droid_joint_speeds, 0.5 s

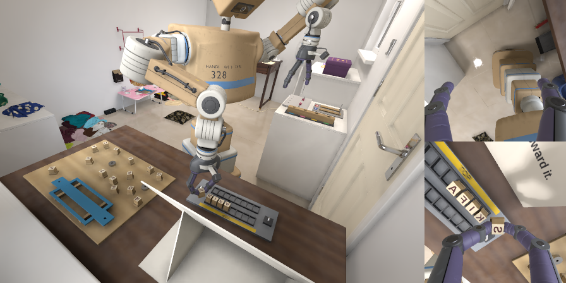R joints 97 36 -113 86 -71 6 -120, 431 -317 813, -1 0 -100, -18 -98 0, 11, tips 0 -10 145, 0 17 146. L joints 149 27 -112 118 -71 47 -91, 309 201 1090, 0 0 -100, 0 -100 0, 126, tips 0 75 146, 0 -74 147. Torso joints 460. Base. Camera 802 -574 1292, -68 50 -54, 54 84 10

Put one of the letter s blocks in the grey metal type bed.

[-0.05, -0.84, -0.40, -1.18, 0.18, 0.63, -1.41, 1.00, 0.000, 0.000, 0.000, 0.000, 0.000, 0.000, 0.00, 0.00, 0.00, 0.01, 0.00, 0.00, 0.01, 0.00, 0.000, 0.000, 0.000, 0.000, 0.000, 0.000, 0.000, 0.000, 0.000, 0.000]
